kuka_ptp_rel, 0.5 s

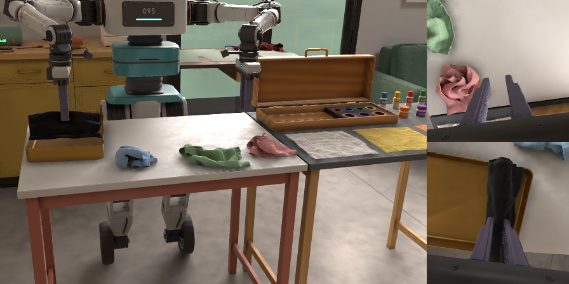R joints 103 50 -113 83 -80 78 -56, 525 -333 133, 1 0 -100, 100 -5 1, 17. L joints 96 47 -102 86 95 -82 -51, 519 286 131, -1 0 -100, -100 -1 1, 30. Torso joints 387. Base. Camera 2111 -300 618, -90 27 -35, 27 96 3

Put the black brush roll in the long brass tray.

R: PTP_REL {A1 -0.92, A2 -0.04, A3 -0.12, A4 -0.95, A5 -0.24, A6 -0.76, A7 -0.84}
R: GRIP(12.7)
